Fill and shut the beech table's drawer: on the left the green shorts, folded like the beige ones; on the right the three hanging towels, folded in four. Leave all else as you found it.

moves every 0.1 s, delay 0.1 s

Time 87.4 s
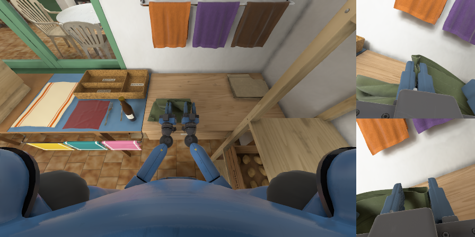C558 R519646370500480598598520504039e556652242 L488646370505480598597479491007e446652243 E500558

hold
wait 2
R500499499
R503500496499500500500
R507500492497499500500
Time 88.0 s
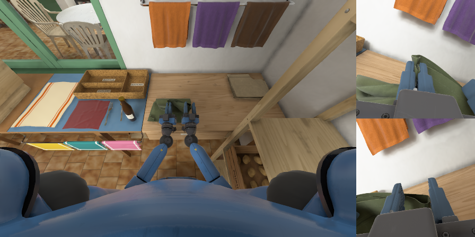C558 R519646370500480598598520504039e556652242 L488646370505480598597479491007e446652243 E500558

R511499487494499500500
R514497484492499500500
R515495485491498500500
R515494487490497499500
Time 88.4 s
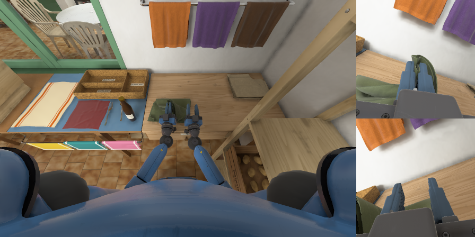C558 R524646365499488599598521504039e559651235 L488646369505480598597479491007e446652243 E500558

R514494491490497498500
R513495495491497496500
R513495497491497495500
R513494498491497495500
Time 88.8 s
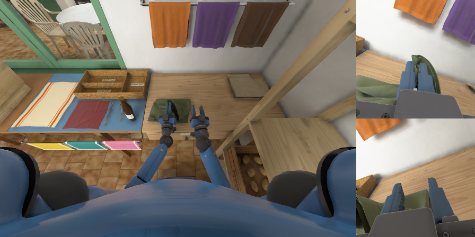C558 R529644361495501600598519505039e561650228 L488646370505479598597479491007e445652243 E500558

R513494499491497495500
R513494499490496495500
R513494501490496495500
R513494503490496495500
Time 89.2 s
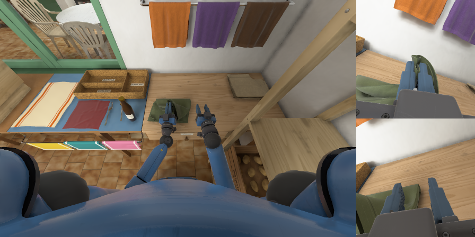C558 R536641360490517598599512508039e559650227 L488646370505480598597479491007e446652243 E500558

R512493506490496495500
R512493508491497495500
R512492510491497495500
R512492513490496495500
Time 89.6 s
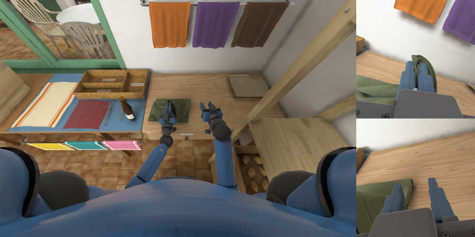C558 R542638362486532594599506512039e555651235 L488646370505480598597479491007e446652243 E500558

R511492515491497495500
R509493515492498496500
R507495512493498497500
R505496510495498498500
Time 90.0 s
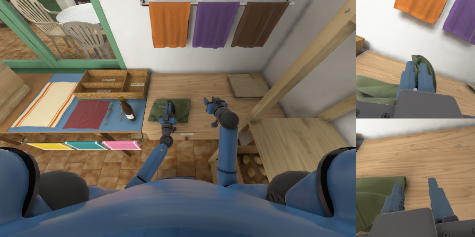C558 R546635368485544588599502516039e555652250 L488646369505480598597479491007e445652243 E500558

R503497506
R501498502
hold
hold
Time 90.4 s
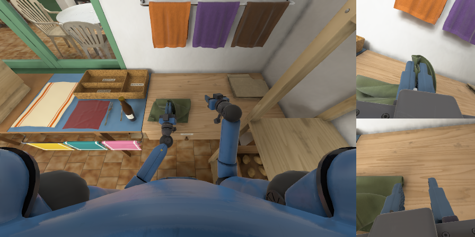C558 R548633371484550585598500519039e555651257 L488646369505480598597479491007e445652243 E500558

hold
hold
hold
hold
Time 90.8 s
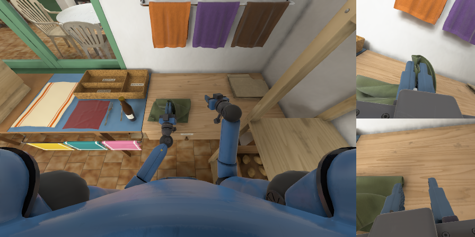C558 R548633371484550585598500518039e555651257 L488646369505480598597479491007e446652243 E500558

hold
hold
hold
hold
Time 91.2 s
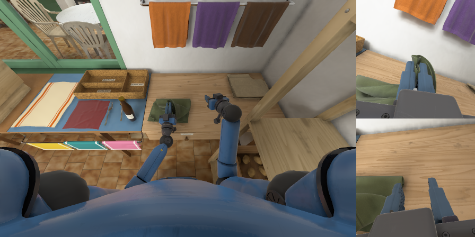C558 R548633371484550585598500518039e555651257 L488646370505480598597479491007e446652243 E500558

hold
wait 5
R498500504499499499500
R496501508497497498497
R494501513496495498500
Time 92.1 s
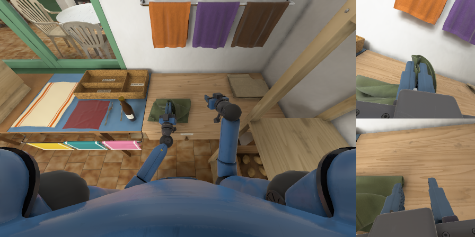C558 R547633372484550585598500519039e555651258 L488646370505480598597479491007e445652243 E500558

R491502518494493497500
R488504521493492497500
R486506522493491497494
R485507522492491496500
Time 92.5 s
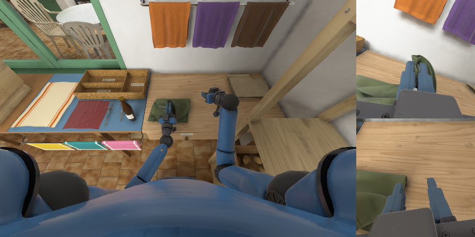C558 R543635381477559577595498530031e555649269 L488646369505480598597479491007e445652243 E500558

R484507521492491496497
R483508519492490497500
R482510517492490497497
R481510515492491496500
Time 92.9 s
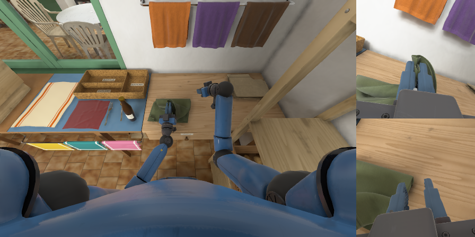C558 R537638389470568567590497543027e554643284 L488646369505480598597479491007e446652243 E500558

R480511513493491496497
R479511512493490497500
R479512509492490497496
R477512507493491496500
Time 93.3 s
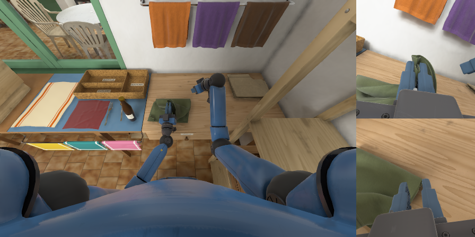C558 R527644396465578552582499557017e552637294 L488646369505480598597479491007e446652243 E500558

R475513506494492496495
R471516506496491496500
R469518507497491497496
R468521507497492497500
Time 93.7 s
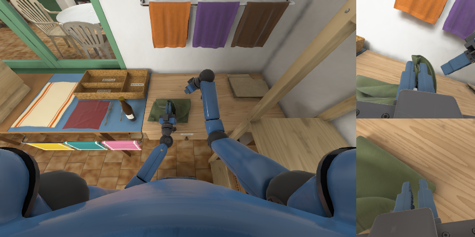C558 R516650399464584541574499567012e547632301 L488646369505480598597479491007e445652243 E500558

R468523506497492497500
R471525505497491497500
R475527505497492497493
R480529503498494497500
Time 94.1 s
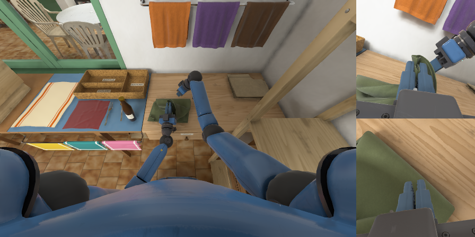C558 R501662402463588530564500577000e541626307 L488646369505480598597479491007e446652243 E500558

R486529502499496498500
R490528501
R494526499500499500500
R497521499
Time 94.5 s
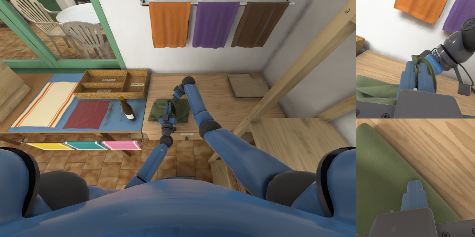C558 R495675403464589527559500580000e538622310 L488646369505480598597479491007e446652243 E500558

R498515499
R499508499
hold
hold
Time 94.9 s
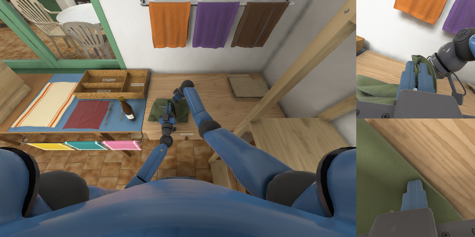C558 R494680403463589527559500581000e537622310 L488646370505479598597479491007e445652243 E500558

hold
hold
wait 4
L499501498
L499502495
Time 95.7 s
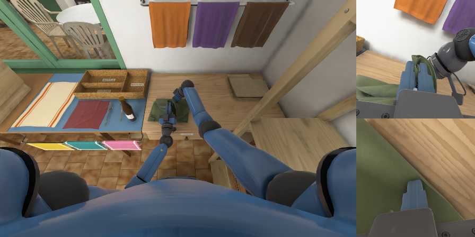C558 R494680403463589527559499581000e537622310 L488646370505479598597479491007e446652243 E500558

L498503491
L498504488
L498506486
L498507485
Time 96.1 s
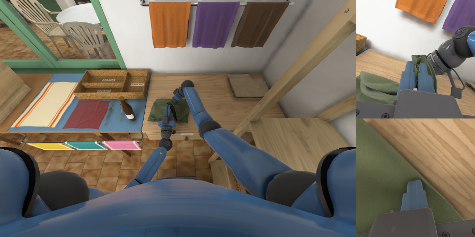C558 R494680403463589527559500581000e537622310 L487648365505480598597479491007e444652240 E500558

L497509486
L497510488
L498511489
L499511490499500500500
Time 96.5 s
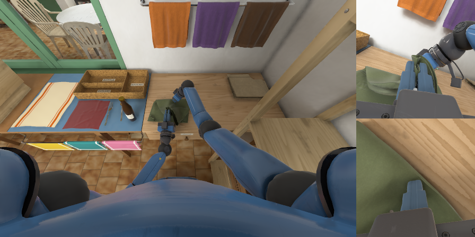C558 R494680403463589527559500581000e537622310 L486652359505479598597479491007e441651236 E500558

L498513490
L498515491498500500500
L499516492
L499516493499500500500
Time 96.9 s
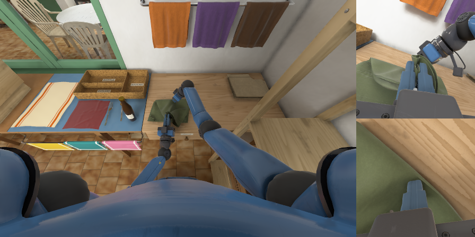C558 R494680403463589527559500581000e537622310 L485657355505481598597479491007e439651233 E500558

L499516494
L499514495499500500500
L499511496
L499508498499500500500
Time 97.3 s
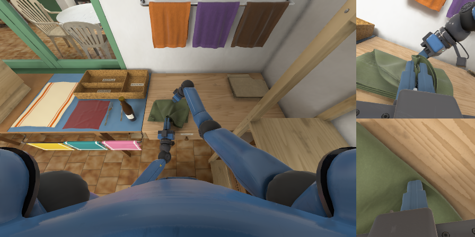C558 R494680403463589527559500581000e537622310 L485664353505482598597479491007e438651233 E500558

L499504499
hold
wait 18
L500500500499500500538
hold
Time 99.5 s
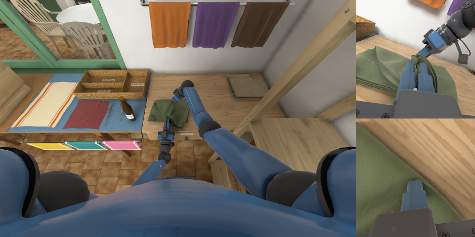C558 R494680403463589527559500581000e537622310 L485666352505482598597479491008e438651233 E500558

hold
hold
hold
hold
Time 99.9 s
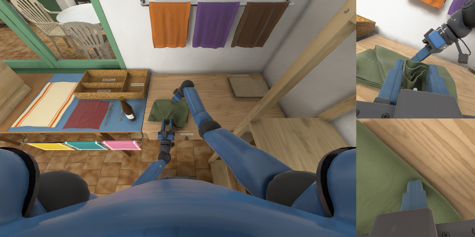C558 R494680403463589527559500581000e537622310 L485666352505483598597479491045e438651233 E500558

hold
hold
L500500500
L499500497
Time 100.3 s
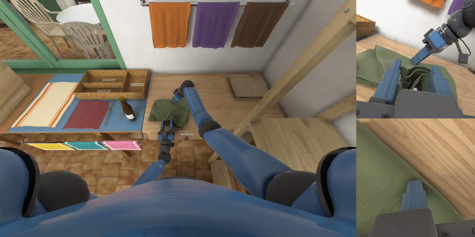C558 R494680403463589527559500581000e537622310 L485666352505483598597479491045e438651233 E500558

L498501493
L497501489499501500500
L497501486498501500500
L497501484498500500500
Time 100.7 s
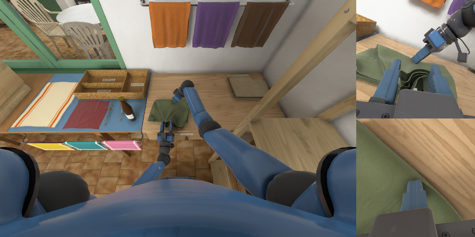C558 R494680403463589527559500581000e537622310 L484666350505484598597479491045e436650230 E500558

L497501483497500501500
L497500483495501501500
L497499484494502500500
L498499485493502500500
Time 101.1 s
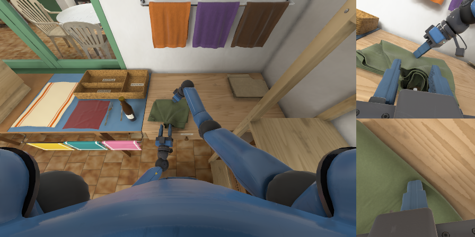C558 R494680403463589527559500581000e537622310 L483667343506488599597479491046e430648225 E500558

L498498486493501501500
L499498488494501501500
L499498490495501500500
L500497493497501500500
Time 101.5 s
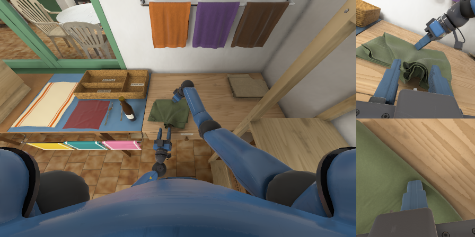C558 R494680403463589527559500581000e537622310 L482666336509500600597479491046e424645221 E500558

L500498496498501500500
hold
hold
L500500500
